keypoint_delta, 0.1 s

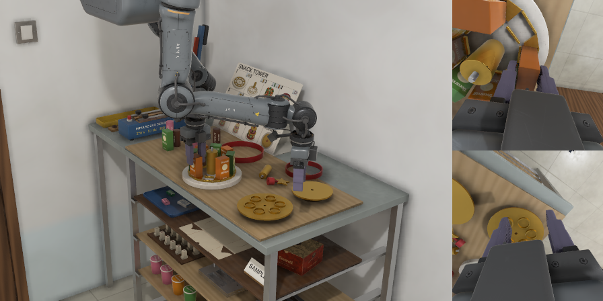R 222 777 1647, 0 100 0, -23 0 -97, 57. L -99 841 1961, 0 100 0, -83 0 -56, 35. Base. Camera 935, 0 38 92, 100 -1 0

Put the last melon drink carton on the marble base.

R500500500 L500490500494501496506501504 B500500500
